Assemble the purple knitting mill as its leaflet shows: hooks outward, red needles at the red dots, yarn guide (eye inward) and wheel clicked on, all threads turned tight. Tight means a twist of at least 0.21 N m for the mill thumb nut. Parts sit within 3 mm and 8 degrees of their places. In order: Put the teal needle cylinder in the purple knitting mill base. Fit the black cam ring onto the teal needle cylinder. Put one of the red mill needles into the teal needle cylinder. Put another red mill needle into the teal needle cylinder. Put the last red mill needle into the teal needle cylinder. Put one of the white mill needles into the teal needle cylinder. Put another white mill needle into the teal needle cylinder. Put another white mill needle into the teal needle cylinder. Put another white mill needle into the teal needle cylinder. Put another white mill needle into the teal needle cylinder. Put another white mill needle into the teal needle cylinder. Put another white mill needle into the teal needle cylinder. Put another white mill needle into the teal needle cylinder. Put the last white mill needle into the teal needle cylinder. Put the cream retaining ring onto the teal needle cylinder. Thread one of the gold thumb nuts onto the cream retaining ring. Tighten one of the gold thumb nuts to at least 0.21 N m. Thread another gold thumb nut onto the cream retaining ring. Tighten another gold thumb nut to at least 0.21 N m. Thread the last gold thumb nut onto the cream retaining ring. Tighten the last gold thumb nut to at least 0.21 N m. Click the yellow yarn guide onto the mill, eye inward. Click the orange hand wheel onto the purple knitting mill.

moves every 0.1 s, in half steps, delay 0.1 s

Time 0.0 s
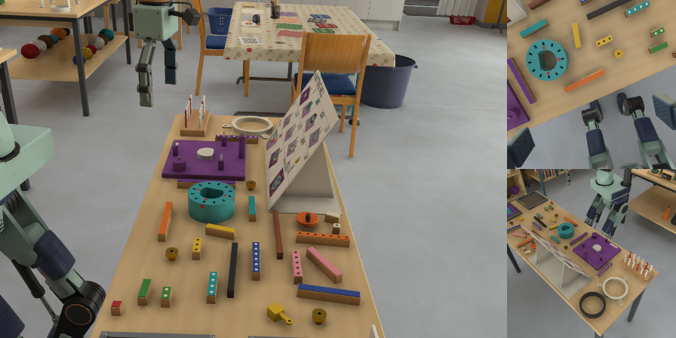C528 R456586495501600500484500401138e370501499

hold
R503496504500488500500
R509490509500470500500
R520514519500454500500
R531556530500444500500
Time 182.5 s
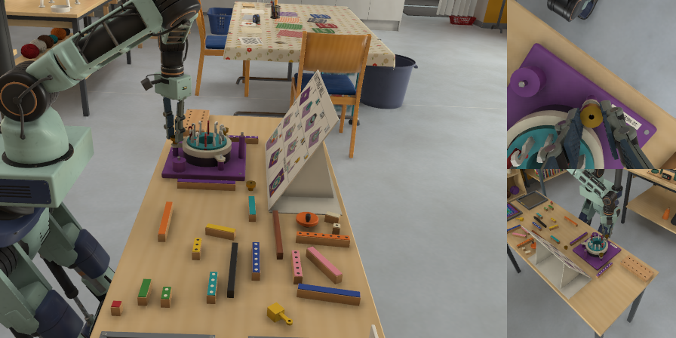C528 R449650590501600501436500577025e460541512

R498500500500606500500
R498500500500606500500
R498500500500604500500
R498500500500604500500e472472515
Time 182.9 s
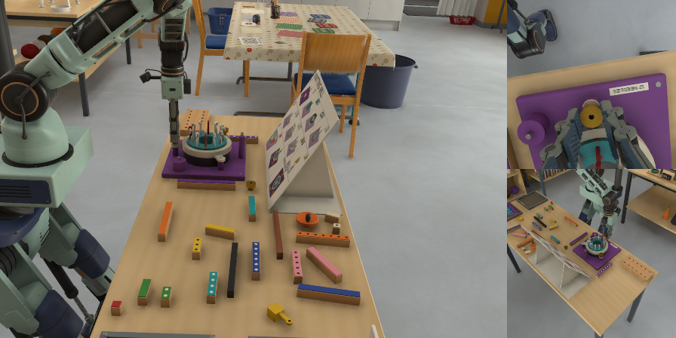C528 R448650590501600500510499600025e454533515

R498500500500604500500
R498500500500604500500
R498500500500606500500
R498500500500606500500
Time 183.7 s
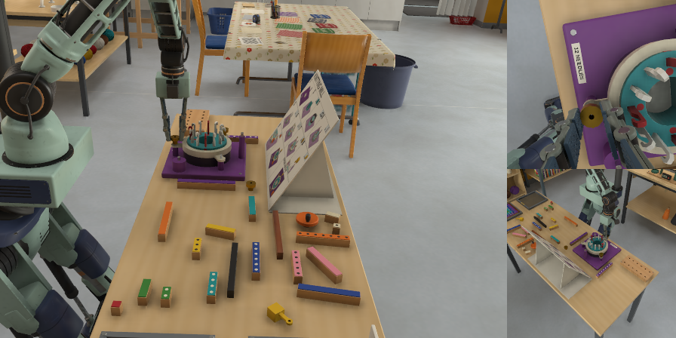C528 R448650590500600501600500491025e440523523

R498500498500606500500
R498500498500606500500e470486518
R498500498498604500500
R498500498500604500500
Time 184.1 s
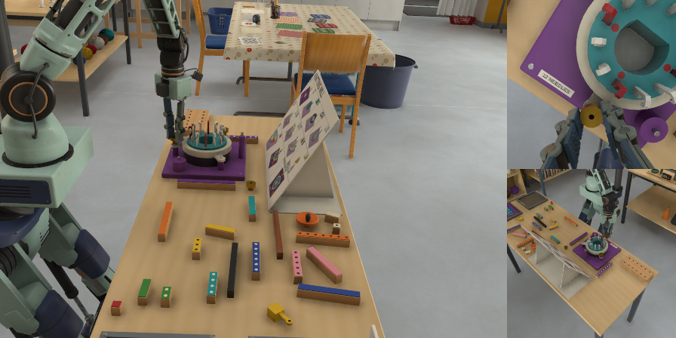C528 R448650590500600501564500423025e434519528

R498500498500604500500
R498500498498602500500
R498500498498606500500
R498500498500604500500
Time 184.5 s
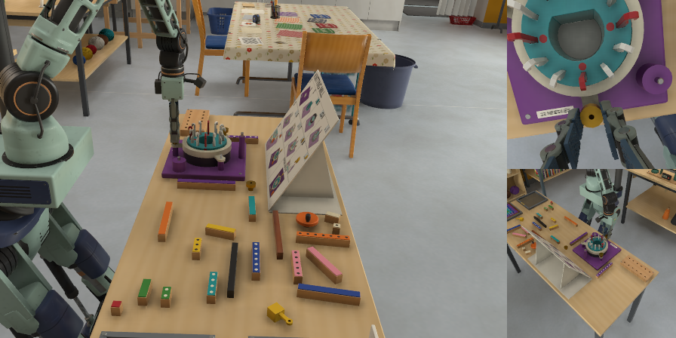C528 R448650590501600501490501400025e427517532

R500500498500604500500e480494516
R500500500500604500500
R500500498500604500500
R500500500500604500500
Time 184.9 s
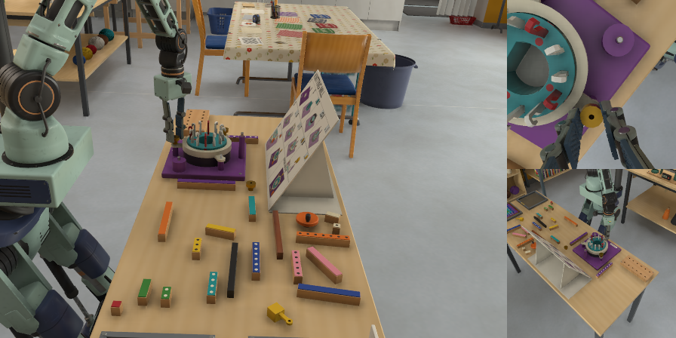C528 R448650590501600501417501444025e422516536

R500500500500604500500
R500500500500604500500
R500500500500604500500
R500500498500598500500
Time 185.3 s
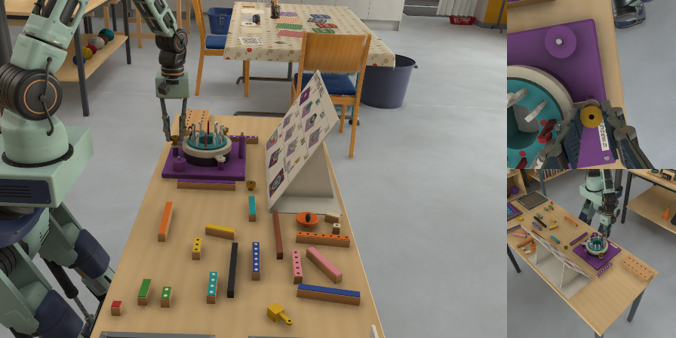C528 R448650590500600501402500519025e416515540

R500500500500560500500
Re487502508
R500500500500502500500
hold
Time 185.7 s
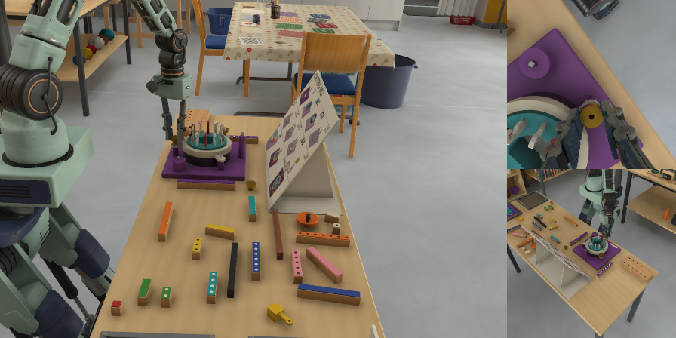C528 R448650590501600501407500536025e413515542

R500500498500500500510
R500500498500500500508
hold
hold
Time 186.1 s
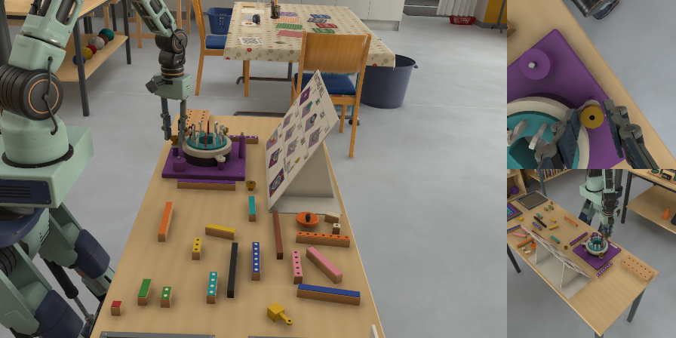C528 R448650590501600501407500536033e413515542

R500500502500492500500
R500500502500456500500
R500500500498418500500
R500500498500398500500
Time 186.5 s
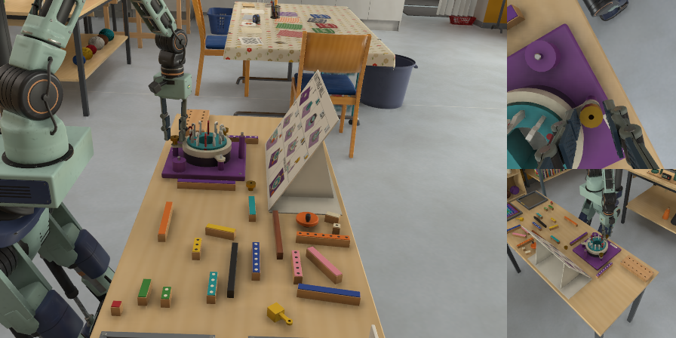C528 R448650590501600500400501505033e414515541

R500500500500394500500
R500498500500398500500
R500500500500396500500
R500500500500396502500
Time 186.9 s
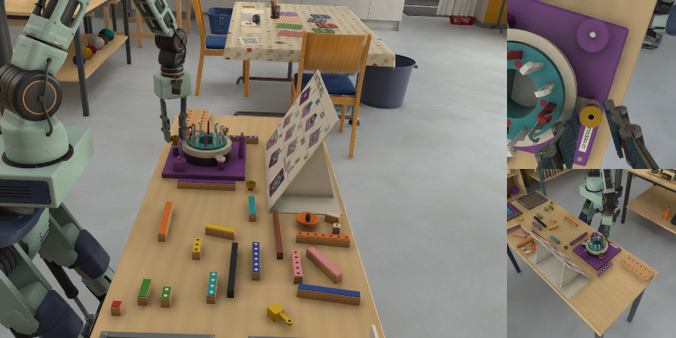C528 R448650590501600501426501433033e419515537

R500500500500396502500e533506480
R500500500500396500500
R500500500500396500500
R498500500500394500500
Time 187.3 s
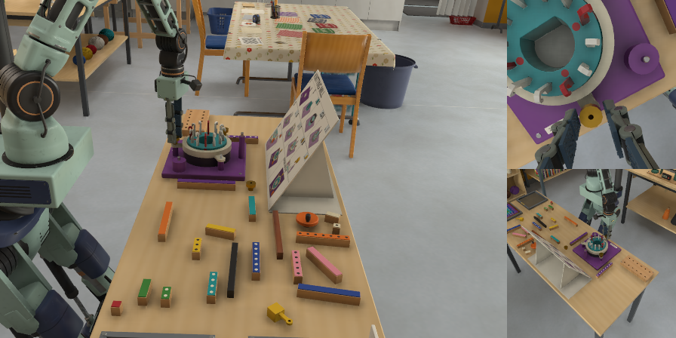C528 R448650590501600501496501400033e425516533

R500500500500396500500
R500500500500396500500
R500500500500398500500e535512480
R500500500498396500500
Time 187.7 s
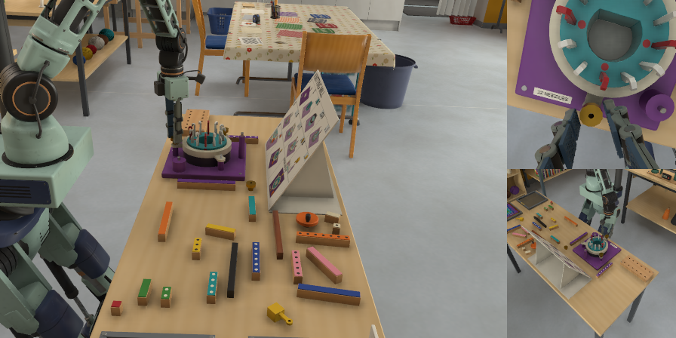C528 R448649590501600501567500426033e432518529

R500500500500396500500
R500502500500396502500
R500500500500394502500
R500500500500396500500
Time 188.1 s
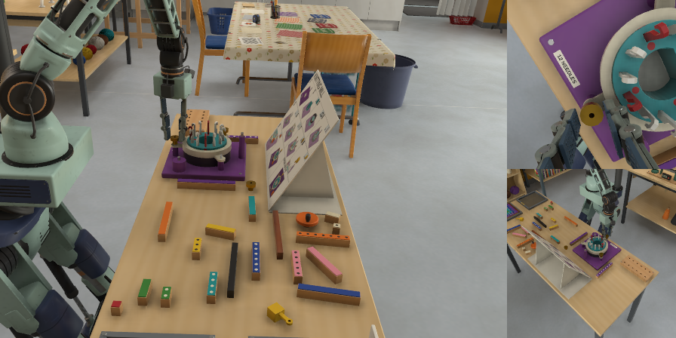C528 R448649590500600501600500506033e439521524

R500500500500396500500
R500500500500396500500e537526478
R500500500500398500500
R500500500500398500500
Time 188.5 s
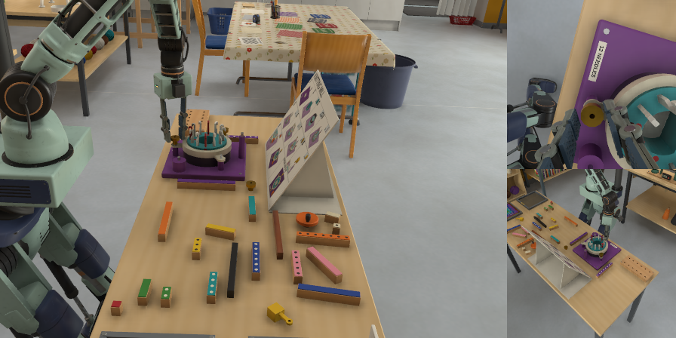C528 R448649590500600501574499567033e446526520

R500500500500396500500
R500502500500396500500
R500502500500394500500e535534480
R500500500500394500500
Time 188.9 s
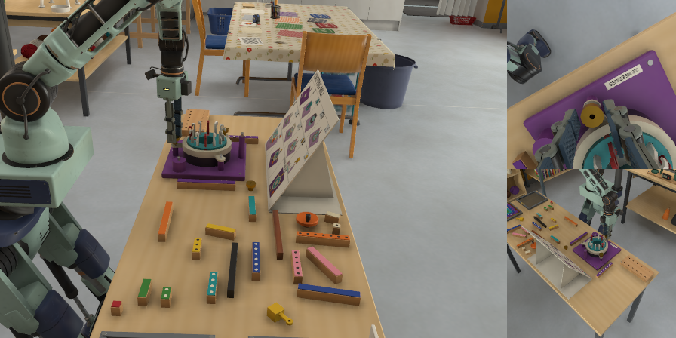C528 R448649590501600500504499600033e453532516

R500500500500398500500
R498500502500396500500
R500500502500394500500e530536484
R500500500500396500500
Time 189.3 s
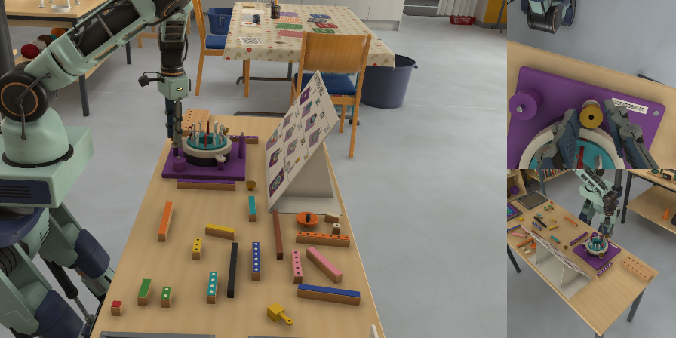C528 R448649590501600501432500574033e459539512

R500500498500404500500
R498500500500440500500
R500500500500478500500
hold
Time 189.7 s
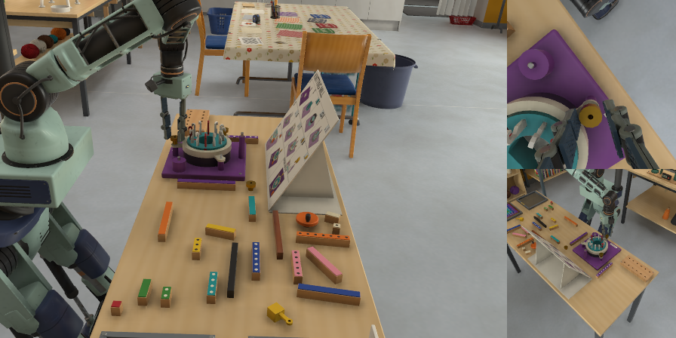C528 R448649590501600501406500535033e462543511

hold
R500500500500502500484
hold
hold
hold
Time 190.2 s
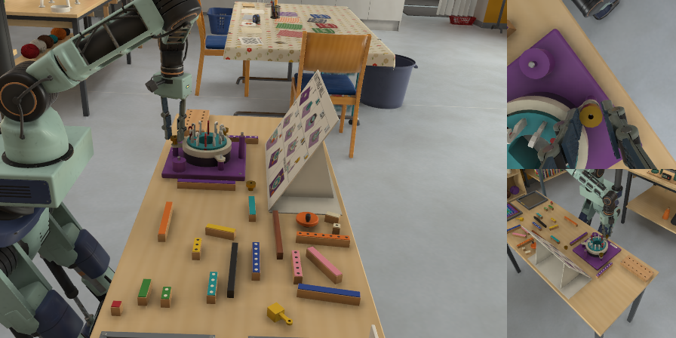C528 R449649590501600501407501536026e462543511

hold
hold
R498500502500506500500
R498500502500542500500
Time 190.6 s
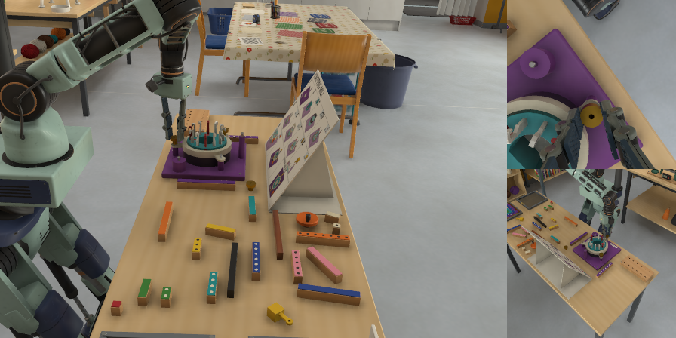C528 R449649590501600501407501536025e462543511

R498500502500584500500e485478508
R498500500500602500500
R498500500500606500500
R498500500500606500500
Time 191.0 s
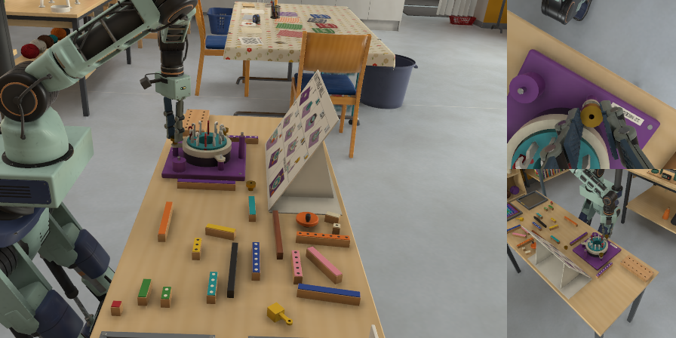C528 R448649590501600500444500583025e457537513

R500500500500606500500
R500500500500606500500e472472515
R500500500500604500500
R500500500500604500500
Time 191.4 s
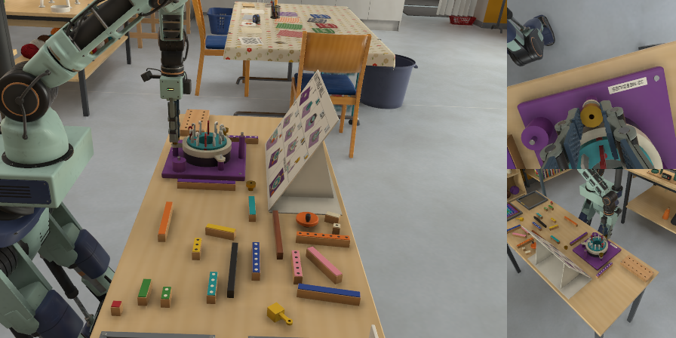C528 R448649590500600500520499598025e451531517

R500500500500604500500
R500500498500604500500
R500500498500604500500
R498500498500604500500e469478520
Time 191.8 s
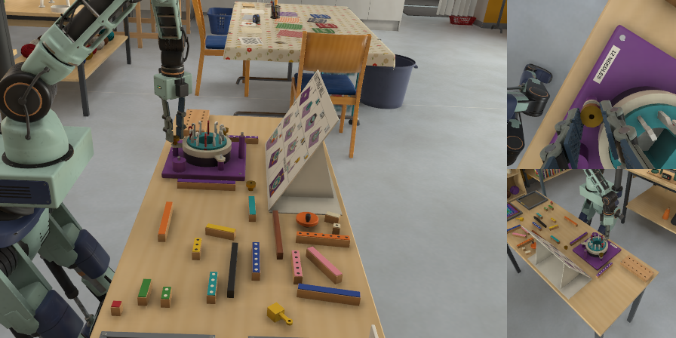C528 R448649590500600501583499556025e443525521

R498500498498604500500
R498500498498606500500
R498502498498604500500
R498502498498602500500
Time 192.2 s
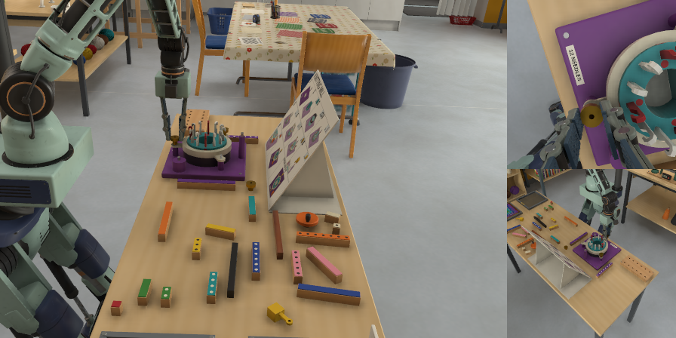C528 R448649590500600501598500480025e436520526

R498502498498602500500
R498502498498604500500e474490517
R498502498500606500500
R498502498500606500500
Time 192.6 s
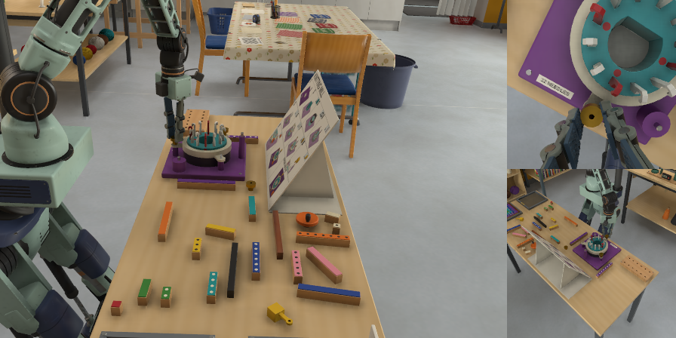C528 R449649590501600501556501417025e430518530

R498502498498604500500
R498502498500604500500
R498502498500604500500
R498502500500604500500
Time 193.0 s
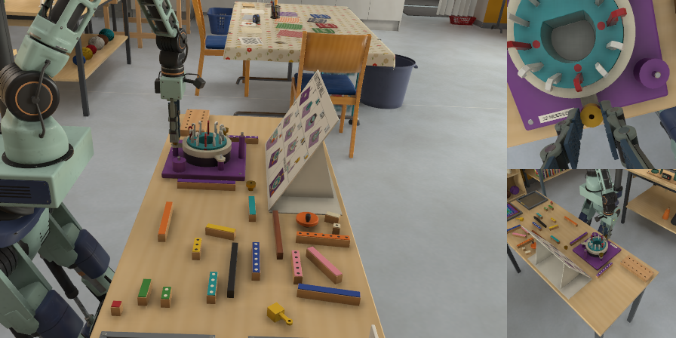C528 R448650590501600501481501402025e424516534

R498502500500604500500
R498500500500606500500
R500500500500606500500e480498516
R500500500500602500500
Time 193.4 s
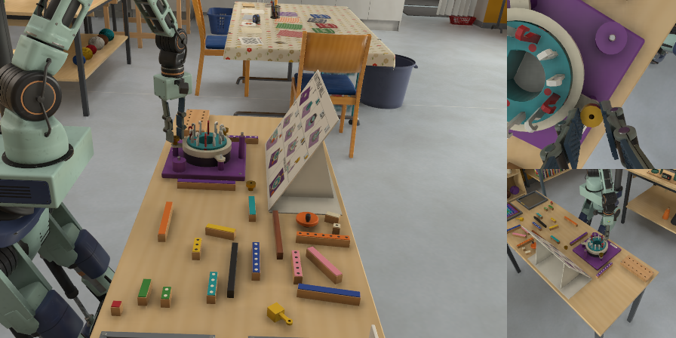C528 R448650590501600501417501444025e418515538

R500500500500604500500
R500500500500604500500
R500500500500596500500
R500500500500560500500
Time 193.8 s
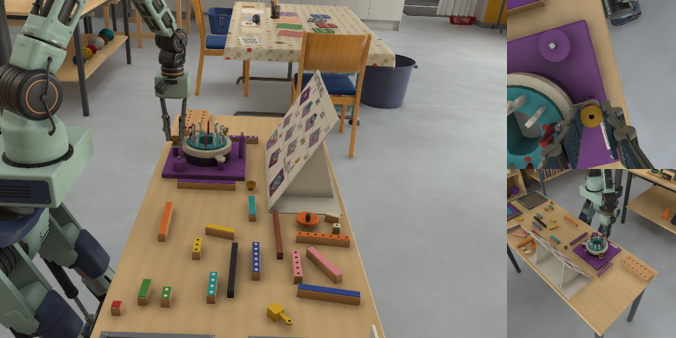C528 R448650590501600501404500527025e413515541

R500500500500522500500
hold
hold
R502500500500500500510
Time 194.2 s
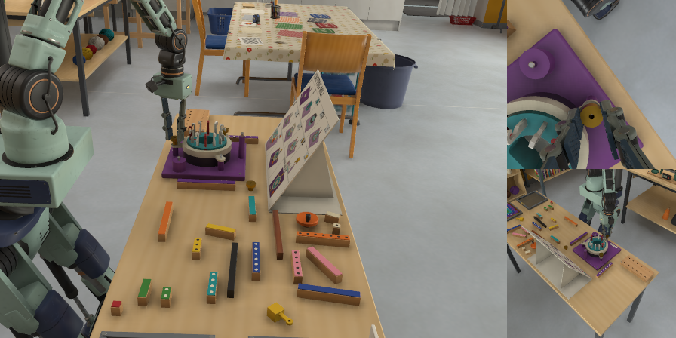C528 R448650590501600501407500536025e412515542

R502500500500500500508
hold
hold
R500500500500492500500
